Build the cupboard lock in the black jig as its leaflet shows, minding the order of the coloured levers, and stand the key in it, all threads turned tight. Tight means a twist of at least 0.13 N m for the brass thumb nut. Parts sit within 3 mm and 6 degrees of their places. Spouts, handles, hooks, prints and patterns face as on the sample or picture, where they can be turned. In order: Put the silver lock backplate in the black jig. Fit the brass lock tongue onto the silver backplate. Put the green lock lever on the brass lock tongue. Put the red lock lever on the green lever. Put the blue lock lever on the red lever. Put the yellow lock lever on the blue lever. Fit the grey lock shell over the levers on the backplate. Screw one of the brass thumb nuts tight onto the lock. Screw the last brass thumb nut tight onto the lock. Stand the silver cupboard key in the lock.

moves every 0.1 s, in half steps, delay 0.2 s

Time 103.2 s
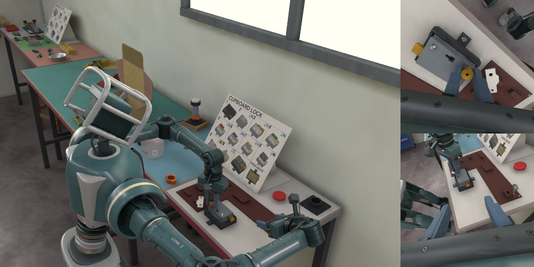C528 R559706491462550578590500544062e513688415 L517741551501600501413500549026e468685608

L500498500
L500488500
L501478502
L498468510500494500500
L495466522500486500500
L489470544500474500500
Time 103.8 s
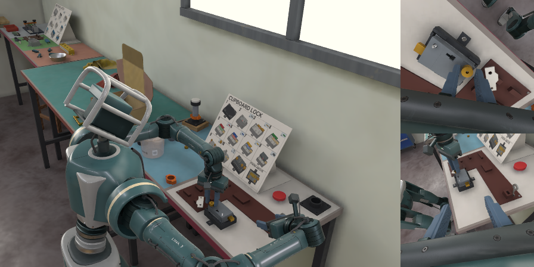C528 R559706491462550578590500544062e513688415 L517738551500600501413500549027e468683608

L484480568500462500500
L481486590500450500500
L476488605500442500511
L473492613500436500500
L472494613500434500500
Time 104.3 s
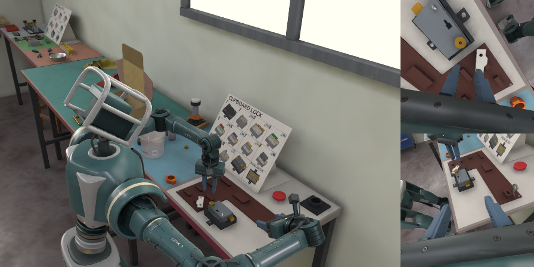C528 R559706491462550578590500544062e513688415 L514732565501600501403500523027e461680618

L472496615501434502500
L474498614501436502500
L474500614500436500500
L472500615500436500500
L473498617500434500500
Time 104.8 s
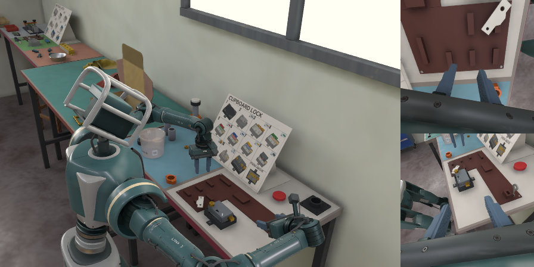C528 R559706491462550578590500544062e513688415 L507730595500600501407500463038e443680635

L472500615501434502500
L472500615501434502500e450498520
L474502614500436500500e455492516
L473504617502436499500e456496513
L472506615502436499500
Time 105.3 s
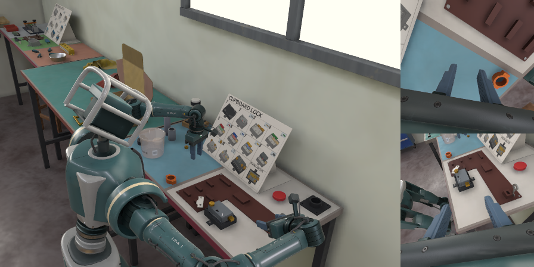C528 R559706491462550578590500544062e513687415 L500730626500600500445500417038e426681643

L474508614500436500500
L473512613501436502500
L474516608501438502500
L477520600502442499500
L482530582502452499500
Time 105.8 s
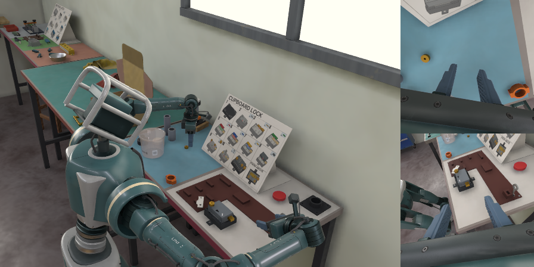C528 R559706491462550578590500544062e513688415 L493732657500600500502500400038e418681645

L485540566502464499500
L490548551503472501500
L492550541501478502500
L495544524500488500500
L500532509
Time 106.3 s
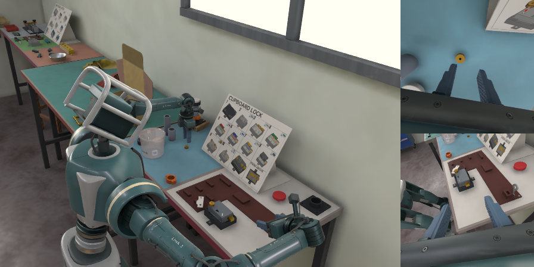C528 R559706491462550578590500544062e513688415 L488740678500600501542501409038e420685645

L500516500502498499500
hold
L500500500500500500500
hold
hold
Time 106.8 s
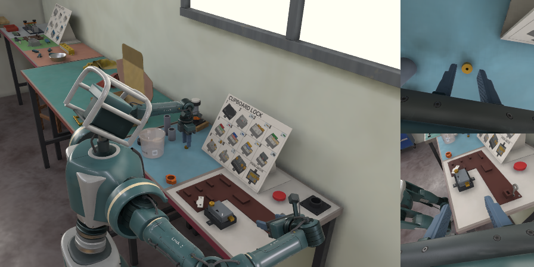C528 R559706491462550578590500544062e513688415 L487748681500600501547501412038e421688644

L499510498
L499520498
L498526501
L500522500
L500514500
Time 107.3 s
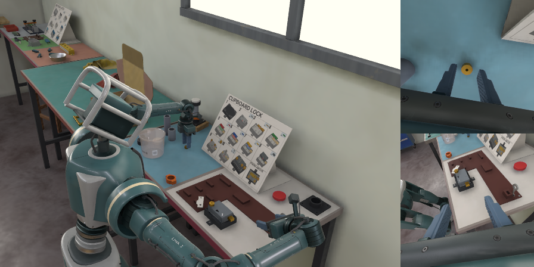C528 R559706491462550578590500544062e513688415 L487750681500600501547501412038e421689644

L500506500
hold
L500500500500500500479
hold
hold
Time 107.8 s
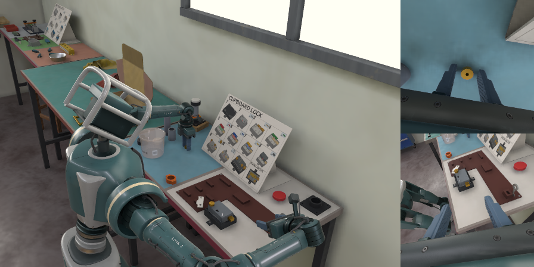C528 R559706491462550578590500544062e513688415 L487753681500600501547501412038e422690644

hold
hold
hold
L499488498
L501476493500498500500
L507462477500494500500
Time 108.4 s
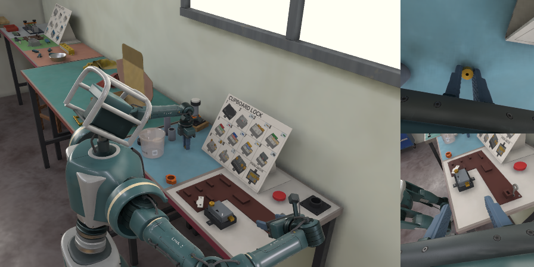C528 R559706491462550578590500544062e513688415 L487753681500600501547501412020e422690644

L514454457500488500500
L518442437500482500500
L520440423500478500500
L527446407500474500500
L530462395498470501500e512476497
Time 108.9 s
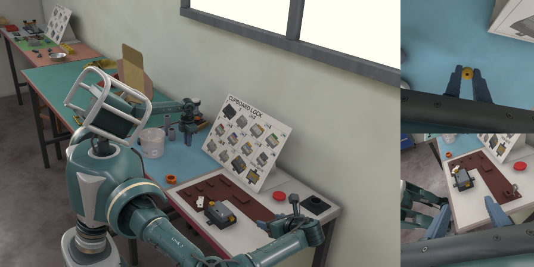C528 R559706491462550578590500544062e513688415 L489742673500600501554501416020e419686645

Re500496500 L533474387498468501500e519482494
L533480387500466500500
L532486385500466500500
L532492385498466501500
L532492385498466501500
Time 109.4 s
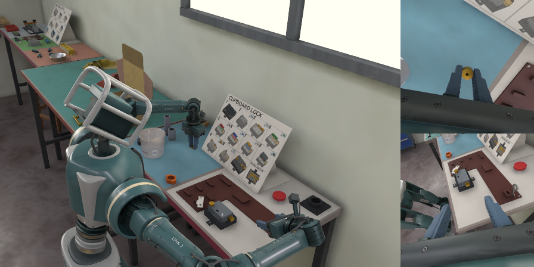C528 R559706491462550578590500544062e513687415 L497732645500600502575501434020e422681644

L532494385498466501500
L532496385500466500500
L534500384500466500500
L533500387500466500500
L532500385498466501500
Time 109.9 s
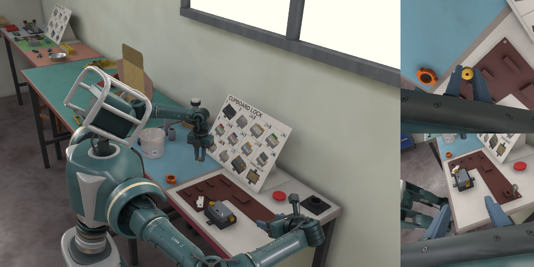C528 R559706491462550578590500544062e513687415 L506731614500600501592500460020e435680639

L532500385500466500500
L534502384500466500500
L532502385499466498500
L532502385499466498500e563488430
L532502385500466500500e562492422
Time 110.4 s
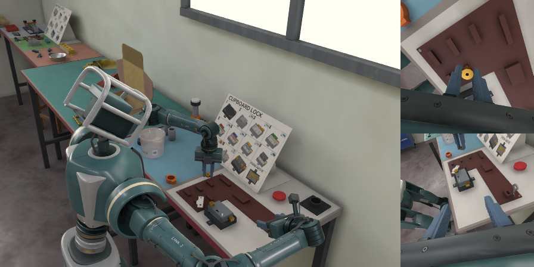C528 R559706491462550578590500544062e513687415 L514731583500600501599500490020e453679626

L532504385498466501500e557498418
L532508390500468500500
L531510397499470498500
L526514410499474498500
L520518432499480498500
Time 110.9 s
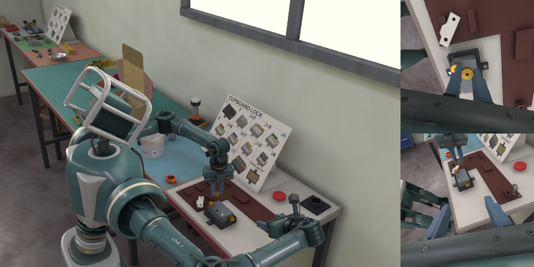C528 R559707491462550578590501544062e513687415 L523732553500600501598500521020e469678605

L511520460500488500500
L505520482
L502512495
L501504497499500498500
hold
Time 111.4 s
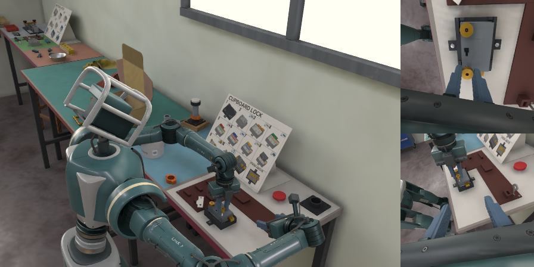C528 R559706491462550578590500544062e513687415 L527737537500600501593499536020e475680591

hold
L499504503
L499508503
L501510502
L501508502
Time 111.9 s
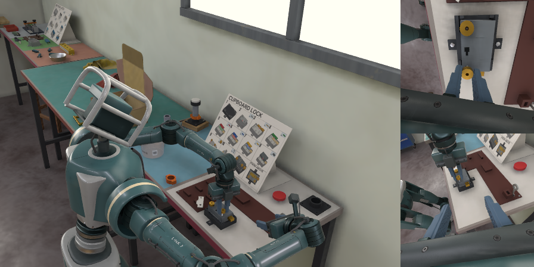C528 R559706491462550578590500544062e513687415 L527737536501600501593499536020e475681591

L500510500
L500510500500502500500
L500506500500518500500
L500502500500540500500
L500502500500570500500
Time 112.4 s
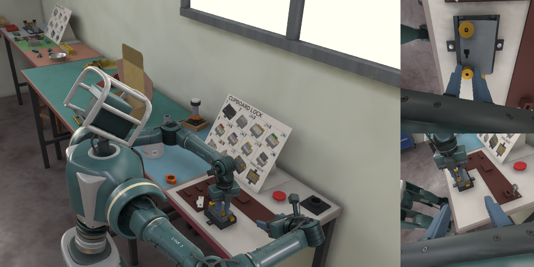C528 R559706491462550578590500544062e513687415 L527740537501600501594499535020e475682591

L500502500500596500500
L500502500500610500500
L500502500500614500500
L500502500500614500500
L500502500500612500500
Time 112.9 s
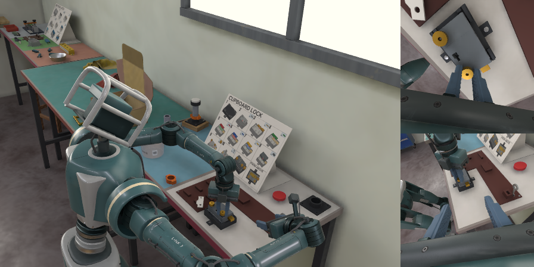C528 R559706491462550578590500544062e513687415 L527740537501600501595499469019e475682591

L500502500500614500500
L500502500500614500500
L500502500500614500500
L500502500500612500500
L500502500500614500500
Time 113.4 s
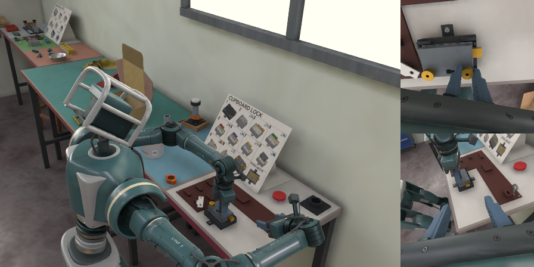C528 R559706491462550578590500544062e513687415 L527740537501600501521501402019e475683591

L498502501500614500500
L498502501500614500500
L500502500500614500500
L500502500500614500500
L500502500500612500500
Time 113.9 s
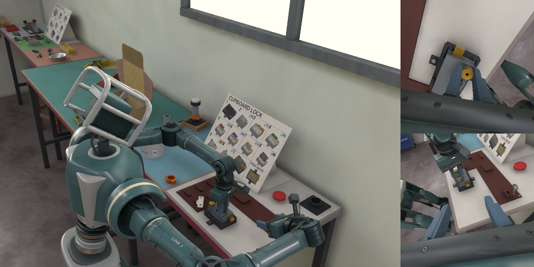C528 R559706491462550578590500544062e513687415 L527740537501600501426501432019e475683591

L500502500500614500500
L500502500500614500500
L500502500500612500500
L500502500500612500500
L500502500500614500500
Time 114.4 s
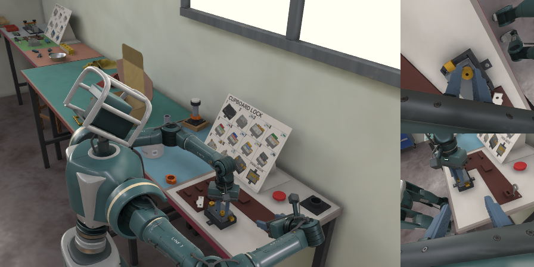C528 R559706491462550578590500544062e513687415 L527740537501600501404501529019e475683591

L500502500500614500500
L500502500500612500500
L500502500500612500500
L500502500500612500500
L500502500500608500500
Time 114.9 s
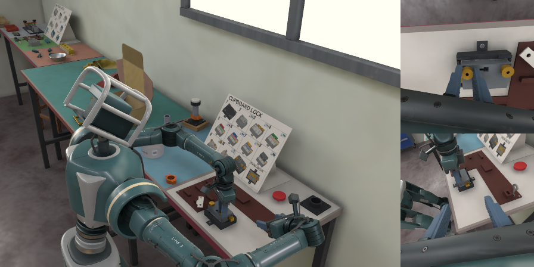C528 R559706491462550578590500544062e513687415 L527740537501600501477499597019e475684591

L500502500500586500500
L500502500500556500500
L500502500500528500500
L500502500500510500500
hold
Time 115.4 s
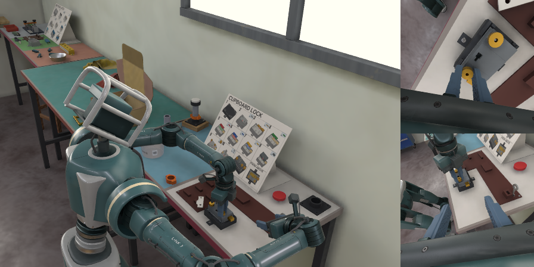C528 R559706491462550578590500544062e513687415 L527740537501600501556499583019e475684591

hold
L500502500500500500507
hold
hold
hold
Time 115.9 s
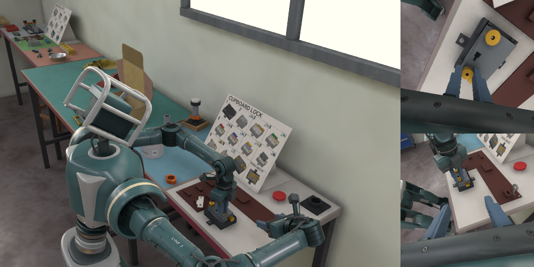C528 R559706491462550578590500544062e513687415 L527740537501600501560499580021e475684591

L500500500500496500500
L500500500500480500500
L500500500500460500500
L500500500500428500500
L500500500500404500500
